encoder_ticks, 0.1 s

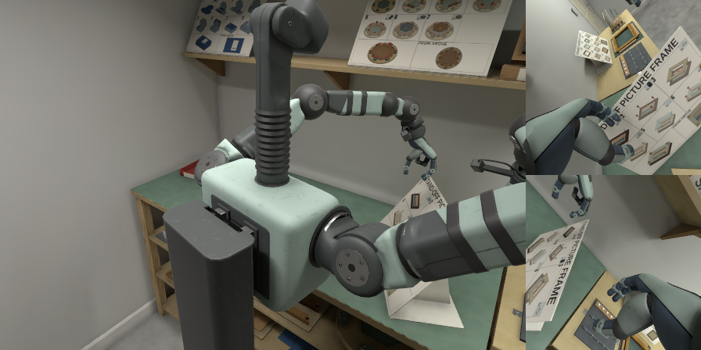R joints 170 51 26 113 53 -15 -43, 480 -320 1225, 0 0 -100, 100 9 0, 41, tips 12 13 105, 20 66 105, 5 66 105, -8 34 55. L joints 130 -13 26 52 0 -55 -29, 595 -61 1190, -13 17 -98, -60 77 21, 42, tips 12 -12 104, 20 -66 106, 5 -67 105, -9 -34 56. Torso joints 827. Base. Camera -340 -420 1617, 60 67 -43, 75 -67 -1
3984,2633,2346,3332,2649,1877,1560,41,12,13,105,20,66,105,5,66,105,-8,34,55,3522,1897,2341,2640,2053,1425,1722,42,12,-12,104,20,-66,106,5,-67,105,-9,-34,56,827,0,0,2048

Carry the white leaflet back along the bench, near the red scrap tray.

3984,2632,2348,3333,2649,1877,1562,41,12,12,105,20,66,105,5,66,105,-8,34,56,3523,1899,2341,2644,2053,1427,1721,42,12,-12,104,20,-66,106,5,-67,105,-9,-34,56,827,6,-36,2046
